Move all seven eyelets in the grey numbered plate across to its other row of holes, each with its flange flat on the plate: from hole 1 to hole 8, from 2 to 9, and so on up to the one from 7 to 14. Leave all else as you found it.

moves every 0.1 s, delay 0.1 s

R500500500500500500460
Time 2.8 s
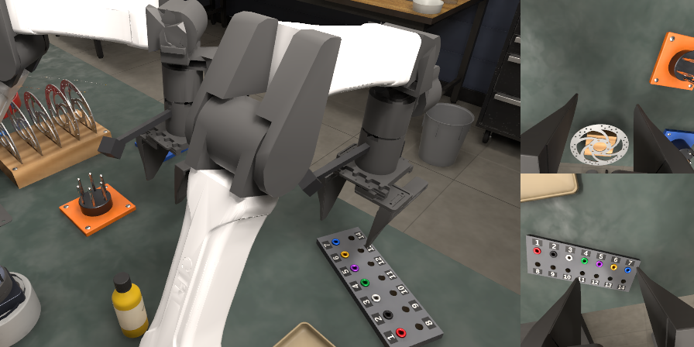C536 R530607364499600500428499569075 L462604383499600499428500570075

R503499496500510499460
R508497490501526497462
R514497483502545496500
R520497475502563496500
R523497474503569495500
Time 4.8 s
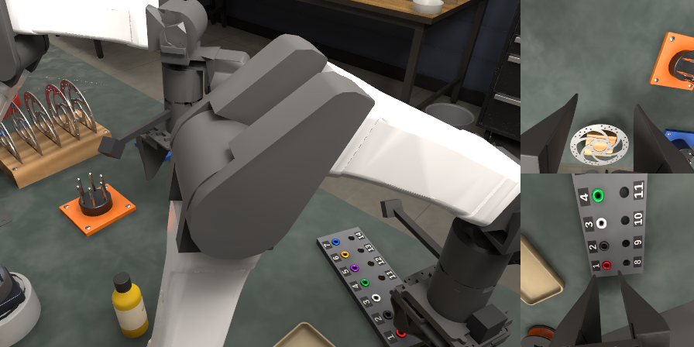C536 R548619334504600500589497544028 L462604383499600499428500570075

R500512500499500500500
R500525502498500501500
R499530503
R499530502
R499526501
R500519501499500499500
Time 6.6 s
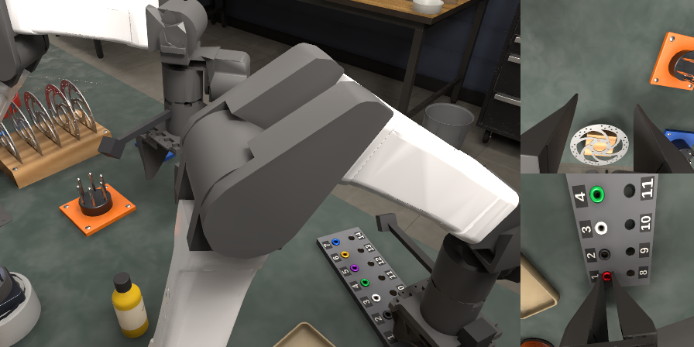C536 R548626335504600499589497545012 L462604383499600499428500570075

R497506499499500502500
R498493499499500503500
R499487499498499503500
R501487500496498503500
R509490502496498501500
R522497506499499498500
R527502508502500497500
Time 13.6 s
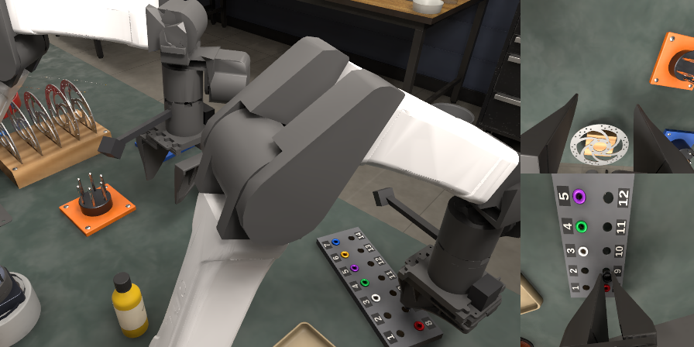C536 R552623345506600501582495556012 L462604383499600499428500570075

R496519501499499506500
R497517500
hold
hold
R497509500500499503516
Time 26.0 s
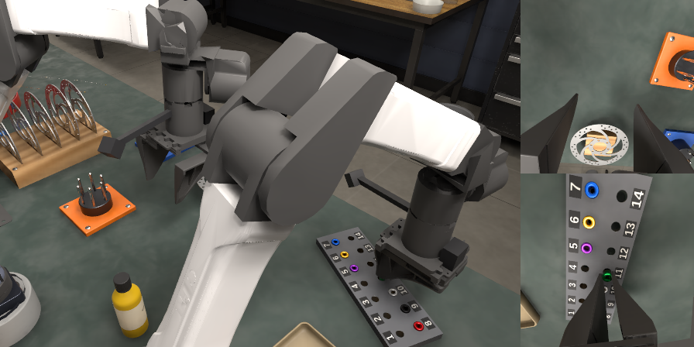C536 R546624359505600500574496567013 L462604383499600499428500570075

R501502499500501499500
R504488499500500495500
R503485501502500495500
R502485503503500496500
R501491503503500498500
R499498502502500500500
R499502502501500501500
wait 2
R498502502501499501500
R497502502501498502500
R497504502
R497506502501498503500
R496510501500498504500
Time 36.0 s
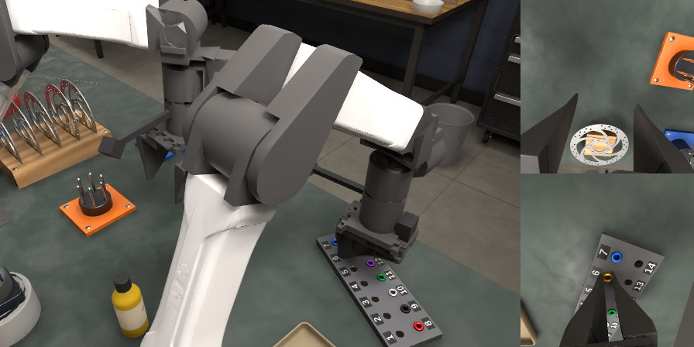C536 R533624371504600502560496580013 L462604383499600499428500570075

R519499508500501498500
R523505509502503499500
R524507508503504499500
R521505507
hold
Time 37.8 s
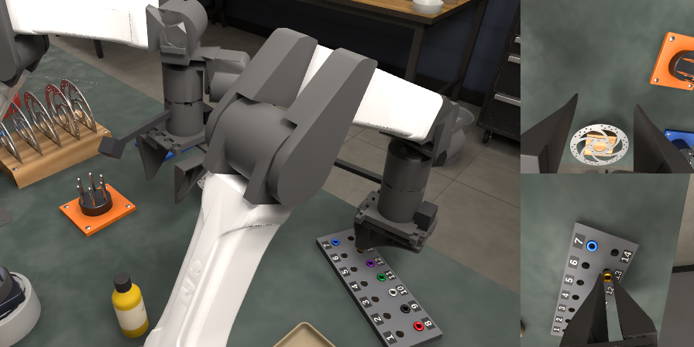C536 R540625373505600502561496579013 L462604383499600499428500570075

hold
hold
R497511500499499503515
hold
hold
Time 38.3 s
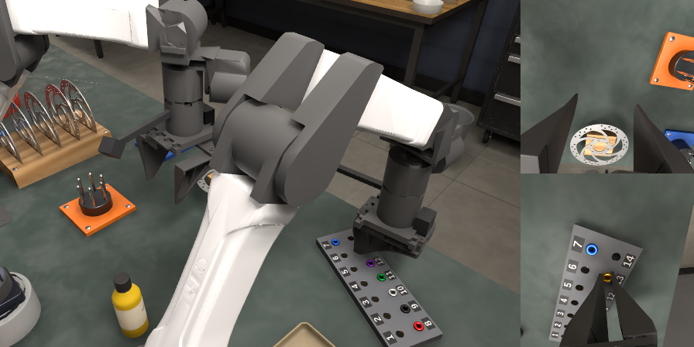C536 R541626374504600502561496579023 L462604383499600499428500570075

hold
R496509497
R496497496499499501500
R496484497500500499500
R490483499500499499500
R483484502500498500500
R473486508500496501500
R465491514500493502500
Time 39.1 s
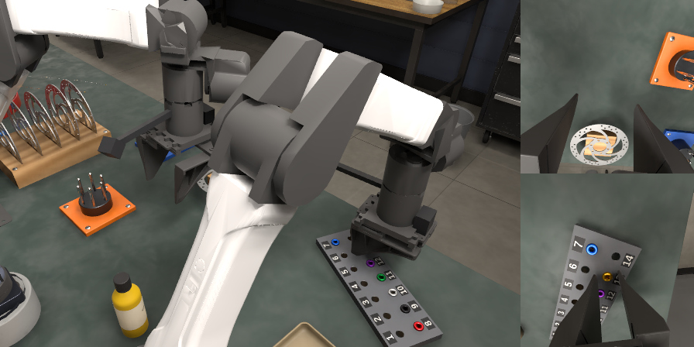C536 R539624374505600502560495580028 L462604383499600499428500570075

R469498515501493501500
R479503513502495499500
R491504509504498498500
R499503507
R502500506
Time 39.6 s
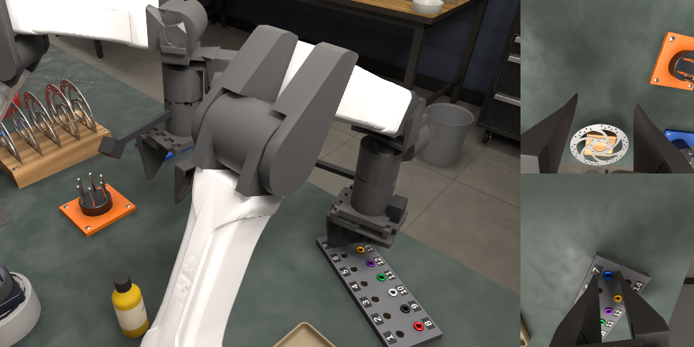C536 R530626378503600501553497585028 L462604383499600499428500570075

R501498504504501498500
hold
hold
R501498504503501499472
hold
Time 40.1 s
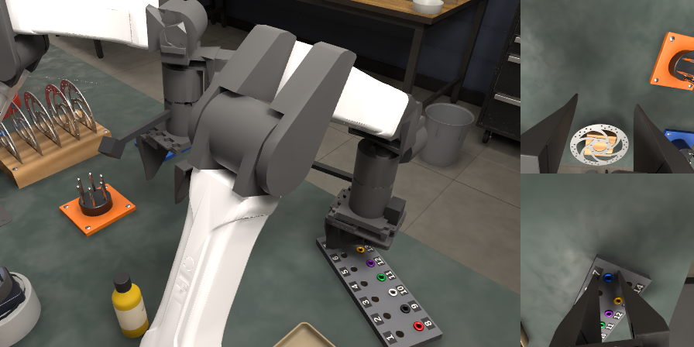C536 R530626378504600503553496585028 L462604383499600499428500570075

hold
R500498503502501499500
R500497503
R499491500500500500500
R499486498498500501500
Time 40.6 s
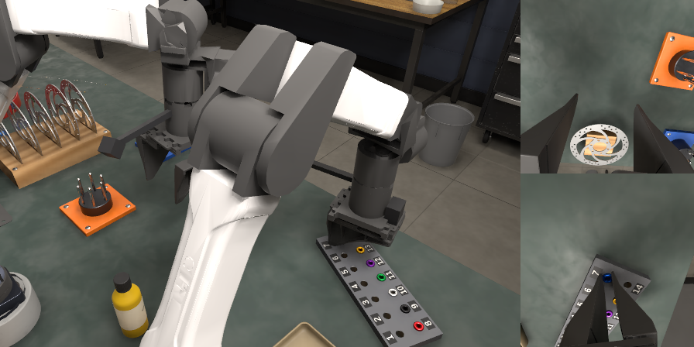C536 R530626378504600503553496585013 L462604383499600499428500570075

R501487498496499501500
R505490499495499499500
R514495504498501498500
R523502508501503498500
R526506509503504499500
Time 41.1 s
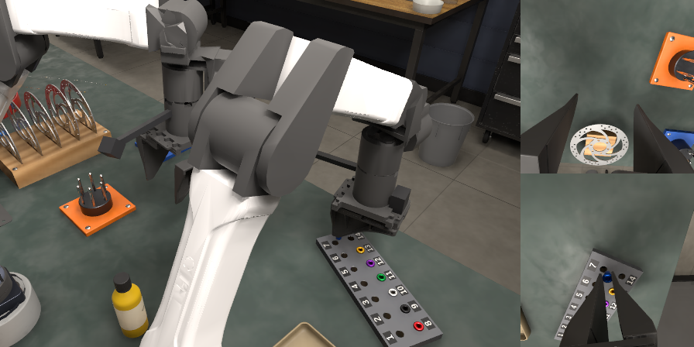C536 R533622379505600502554495584013 L462604383499600499428500570075

R524507508503504500500
R519505504
hold
hold
hold
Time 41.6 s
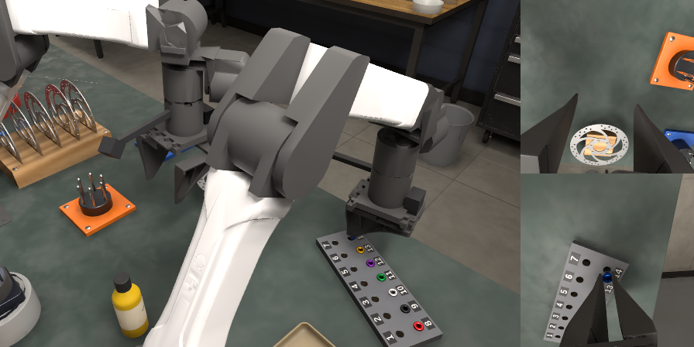C536 R538623380506600504557494582013 L462604383499600499428500570075

hold
R500502504502501502500
R497502504502502503500
R496503503
R497506502500502503500
R497510501499502504500
R496515500498501505500
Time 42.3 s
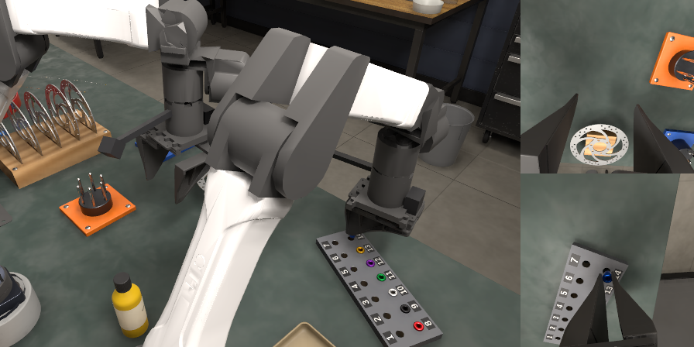C536 R538622381505600505557493582013 L462604383499600499428500570075

R496520499497501505500
R496522499497501506500
R497519499
hold
R498511500498501503500
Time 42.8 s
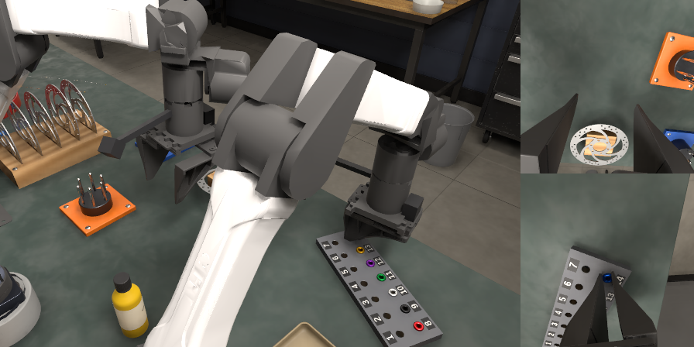C536 R537626381502600503557496582013 L462604383499600499428500570075

hold
hold
R498511500498501503527
hold
hold
hold
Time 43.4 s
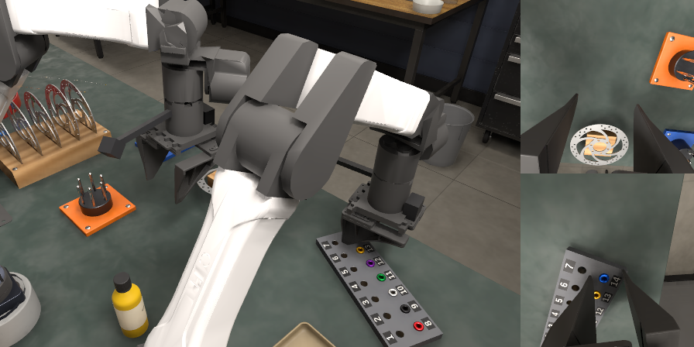C536 R538626382503600504557495582040 L462604383499600499428500570075

R496509496
R496495496497499501500
R497479495497499498500
R499466489497500498500
R503454484497502498500
R504442478499504498500
R503435474499505498500
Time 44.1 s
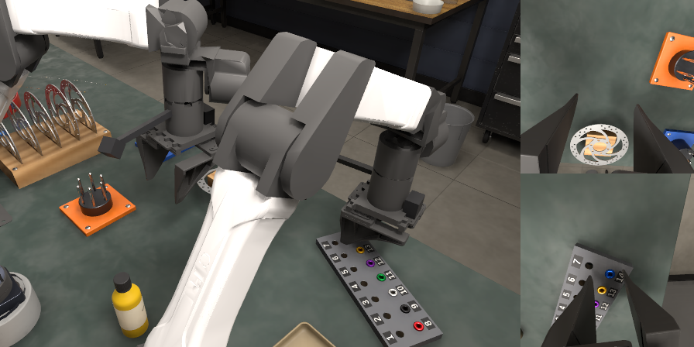C536 R537621379502600500558499582040 L462604383499600499428500570075

R504439474500505498500
R503448478500504498500
R502464486500503498500
R502478493500501498500
R502487496
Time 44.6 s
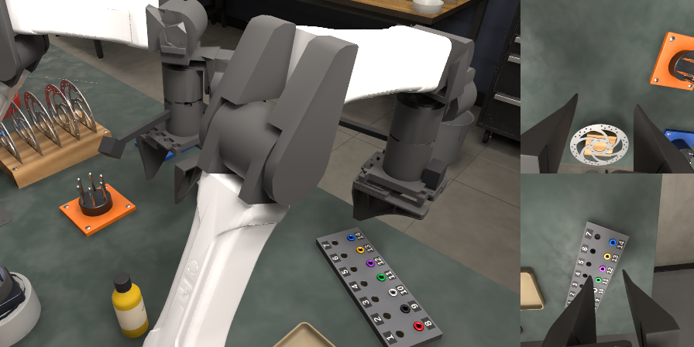C536 R539604374504600502562496578040 L462604383499600499428500570075

hold
hold
hold
hold
hold
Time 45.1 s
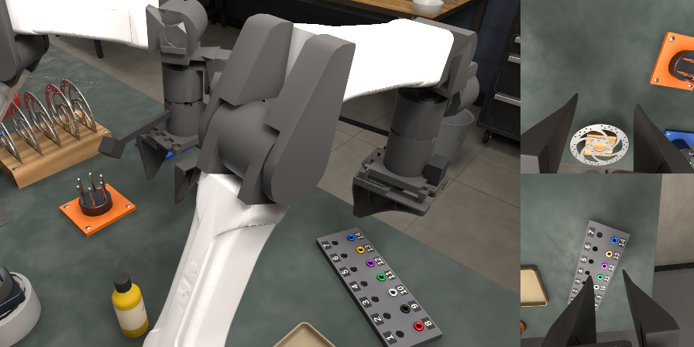C536 R539604373504600501562496578040 L462604383499600499428500570075

hold
hold
hold
hold
hold
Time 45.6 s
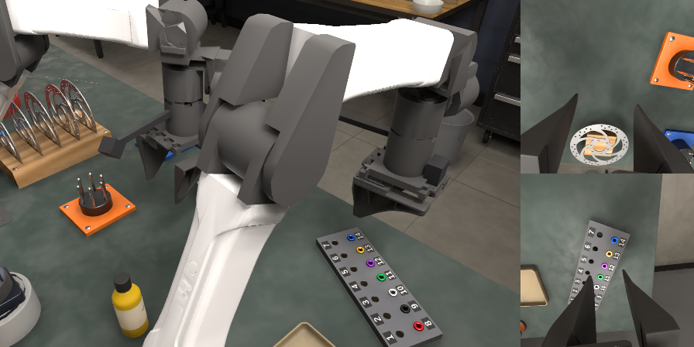C536 R539603373504600501562496578040 L462604383499600499428500570075

done
